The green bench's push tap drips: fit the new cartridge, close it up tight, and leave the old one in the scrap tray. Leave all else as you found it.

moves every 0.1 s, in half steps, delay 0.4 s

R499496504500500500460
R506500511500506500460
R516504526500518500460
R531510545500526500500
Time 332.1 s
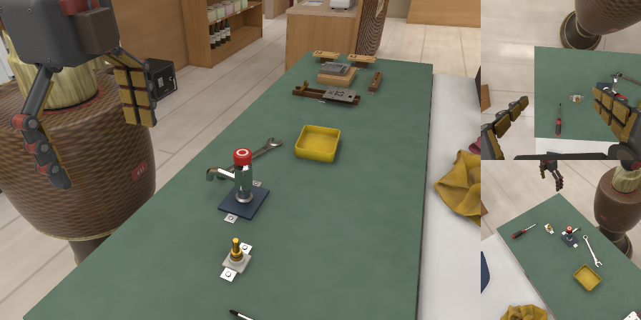C535 R456553334500600500535500594132e407425406

R547514564498526499500
R558518580500526500460
R562520587501526498460
R564522586501526498460
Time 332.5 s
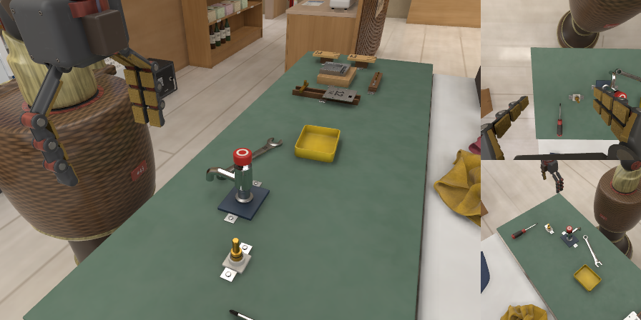C535 R459555339500600500545500589128e408425408

R564522588501526498460
R564526588501526498463
R564528586501528496500
R561534583503528497500
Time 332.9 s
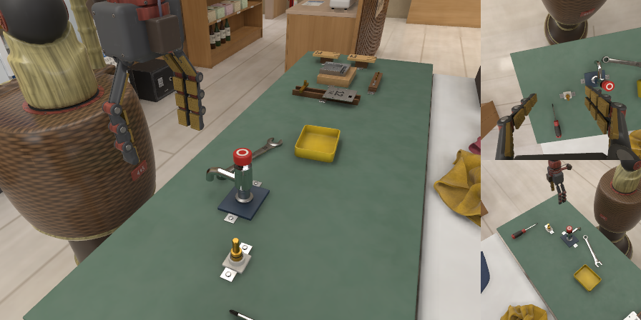C535 R472559355499600499561501579095e412425412

R559540578503526499500
R545544564503526499500
R530546542501526498500
R513540520501528496500
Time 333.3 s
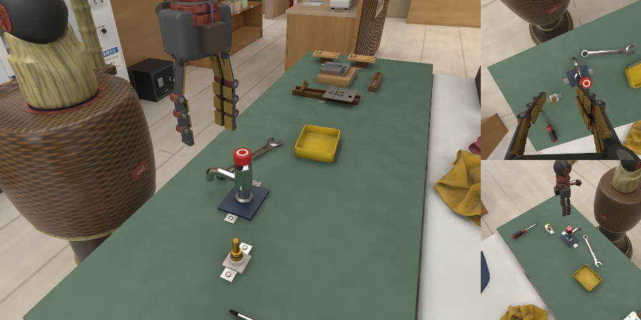C535 R486566373500600499576501565058e419427415

R503530508501528496500
R498516499501520498500
R496508499
hold
